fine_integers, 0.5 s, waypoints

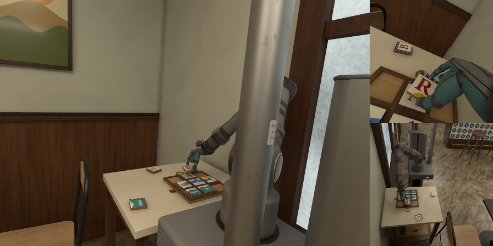R 510 -128 58, 6 35 -93, 99 -17 0, 33, tips 12 8 104, 12 70 105, 6 37 53. Base. Camera -251 393 405, 84 -52 -15, -52 -85 8
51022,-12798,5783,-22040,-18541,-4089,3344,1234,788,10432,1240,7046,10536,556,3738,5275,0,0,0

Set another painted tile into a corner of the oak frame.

50444,-18546,3836,-19965,-20450,-3682,1852,1357,1940,10334,1382,5972,10490,557,3690,5306,-6,-13,-5
